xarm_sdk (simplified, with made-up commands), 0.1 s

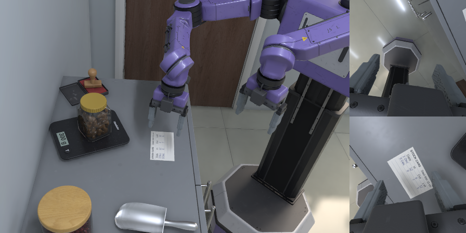R 596 -225 101, 16 7 -98, 41 -91 0, 80. L 489 -3 224, 0 0 -100, 0 -100 0, 94. Camera 1250 277 884, -60 -44 -67, -66 74 11
right.set_servo_cartesian([596.1, -225.3, 101.1, 179.9, -10.1, 24.2])
right.set_gripper_position(721)
left.set_servo_cartesian([488.6, -2.8, 223.6, 180.0, -0.1, 0.0])
left.set_gripper_position(850)

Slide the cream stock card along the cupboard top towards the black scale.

right.set_servo_cartesian([594.2, -226.4, 123.1, 180.0, -9.9, 24.2])
left.set_servo_cartesian([489.3, -3.0, 223.0, 180.0, -0.1, 0.0])
